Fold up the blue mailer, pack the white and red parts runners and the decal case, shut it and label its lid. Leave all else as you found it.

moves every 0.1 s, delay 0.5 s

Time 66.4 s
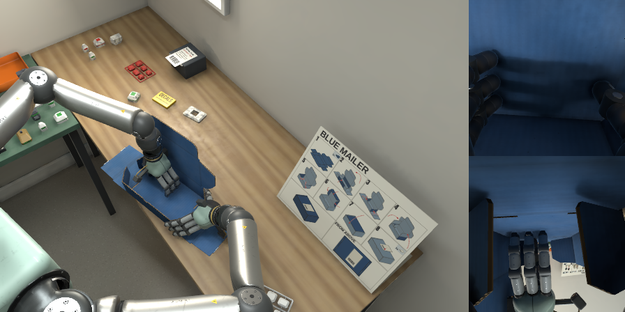C553 R462790415435560547442501419126t500415639i523582641m500581642r477584640e507713311 L436795445501600500423501564087t500553645i523448647m500448647r477449646e370688451

Rt500527508i500497501m500484506r500485506
Rt500521507i500501500m500489504r500489505 Lm500500501
Rt500514505i500502500m500493503r500493503 Lm500500501
Rt500505502i500501500m500498501r500497501 Lm500501500
Rt500501500i500499500m500500499r500499500
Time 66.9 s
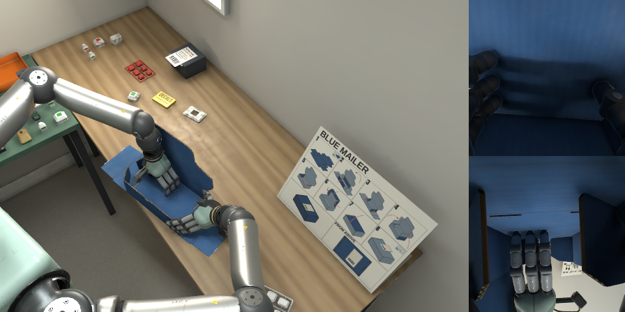C553 R463790415435560547442501419126t500420642i523569647m500578644r477580642e507712310 L436795445501600500423500564087t500553645i523448646m500448646r477449646e370688451

Rt500501501m500500499r500499500 Li500502501r500501501
Rm500499500r500499500
R499501498t500508504i500498500m500502499r500502499
Rt500522509i500491502m500495502r500496502
Rt500536512i500484504m500488505r500488505 Lr500501500
Rt500544511i500480504m500483506r500481507 Lt500491501
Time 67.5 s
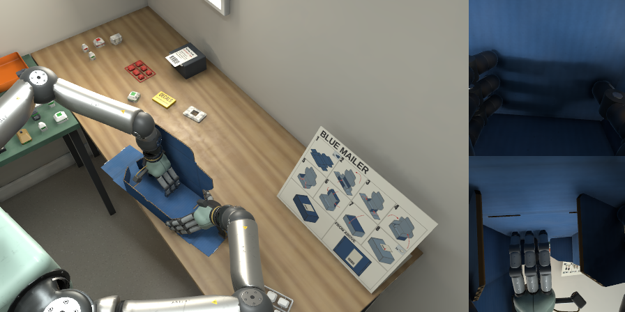C553 R463790414435560547442501419126t500417640i523570647m500579643r477581642e507712310 L436795445501600500423500564087t500553645i523448646m500448646r477449646e370688451

Rm500483506r500481507
Rt500538509i500484503m500484505
Rt500530508i500489502m500489504r500487505
R496503498t500522508i500493502m500494503r500491504
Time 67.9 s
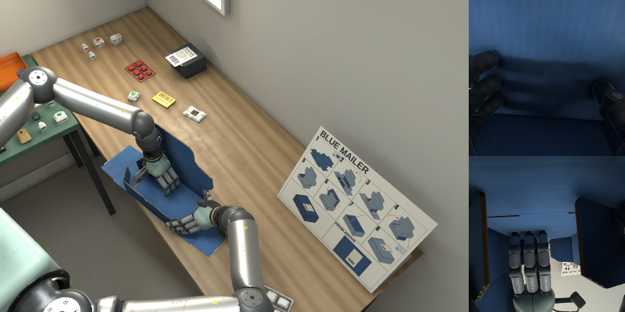C553 R463790414435560547442501419126t500418641i523566647m500578643r477582641e507712310 L436795445501600500423501564086t500553645i523448647m500449646r477449647e370688451

R496504498t500515506i500497501m500497502r500494503 Li500502500
R496505498t500511504i500499500m500499500r500496502 Lm500501500
Rt500508503i500501499m500501499r500497501 L496497502t500493500i500504500m500504500r500504500
Rt500505502i500502499m500502499r500498501 L493476505i500506500m500506500r500506500
Rt500503501i500503499 L490458507498500498500t500493500i500508500m500509500r500508500
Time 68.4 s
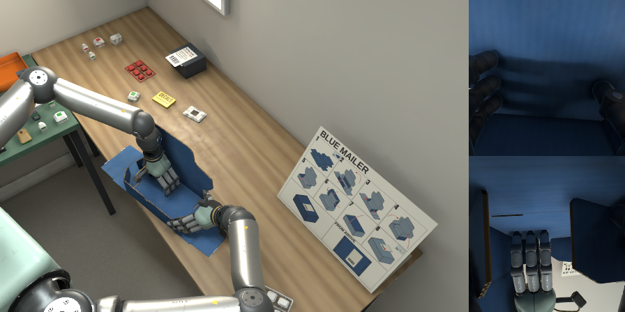C553 R463790414436560547442501419126t500421643i523564648m500577644r477581642e507712310 L436795445501600500423501564087t500553645i523449647m500449646r477449647e370688451

R496504497t500507503i500499501m500497502r500491504 L486453505498500497500t500492500i500510500m500510500r500510500
Rt500513505i500495501m500495502r500487505 L481462503496499495500i500511500m500511500r500510500
Rt500516506i500493502m500494502r500487505 L475475503493499493500t500494500i500505500m500505500r500505500e456490511
Rt500518507i500491502m500493503r500487506 L465483503489498489500i500505500m500504500r500505500
